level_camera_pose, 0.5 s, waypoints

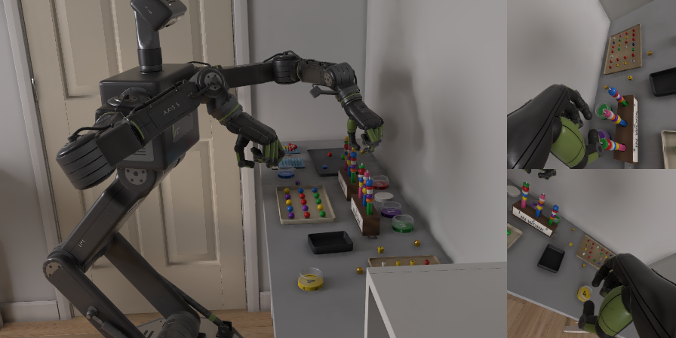R -1 422 1179, 1 100 1, 100 0 -8, 13, tips 17 27 106, 18 67 107, 7 44 74, -10 40 66, -21 39 60. L 274 475 1430, 2 100 -4, -56 4 83, 7, tips 18 -31 106, 18 -63 108, 6 -43 74, -10 -40 66, -21 -40 59. Base. Camera 660, -1 34 94, 100 4 0
R500605545501600501600500492013t500500500i500500500m500500500r500500500l500500500 L568619608502600496444504583007t500500500i500500500m500500500r500500500l500500500 B500500500

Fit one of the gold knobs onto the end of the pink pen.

R500605545501600501600499492013t500499500r500501500 L562619651499600491408503539007m500500501
